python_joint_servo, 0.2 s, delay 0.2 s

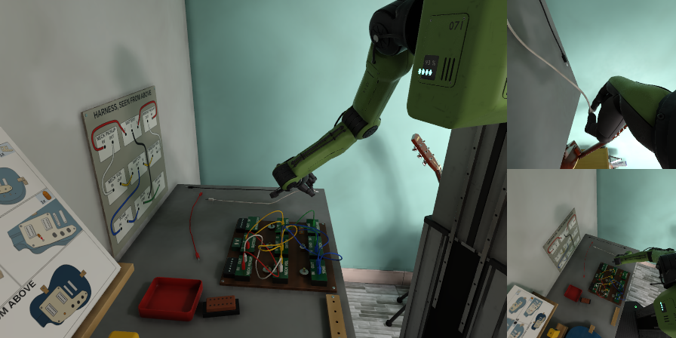R joints -23 37 76 -108 96, 53 -527 869, -70 4 -72, -31 -92 25, 0, tips 17 35 106, 19 55 109, 6 44 64, -10 42 57. Torso joints 885. Base. Camera 593 442 1412, -28 -88 -38, -95 31 -2
arm.servo_j([-0.398, 0.652, 1.333, -1.882, 1.673])
arm.gripper.move(0.000)
arm.move_thumb(0.017, 0.035, 0.106)
arm.move_index(0.019, 0.055, 0.109)
arm.move_middle(0.006, 0.044, 0.064)
arm.move_ring(-0.010, 0.042, 0.057)
torso.move(0.885)
base.move(0.000, 0.000, 0.000)

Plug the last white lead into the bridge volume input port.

arm.servo_j([-0.593, 0.705, 1.627, -1.761, 1.821])
arm.move_thumb(0.018, 0.046, 0.101)
arm.move_index(0.021, 0.044, 0.102)
arm.move_middle(0.006, 0.045, 0.063)
